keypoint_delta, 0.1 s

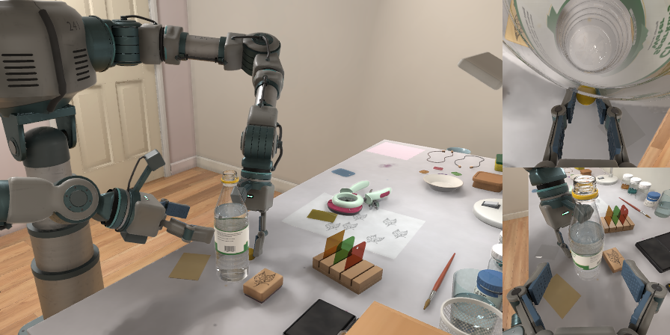R -97 338 643, 78 42 46, 51 -1 -86, 96. L -11 445 739, -11 96 -26, -92 -1 38, 30. Camera 467, 0 34 94, 100 1 0

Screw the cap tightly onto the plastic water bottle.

R500500500 L500484504531501486476500511
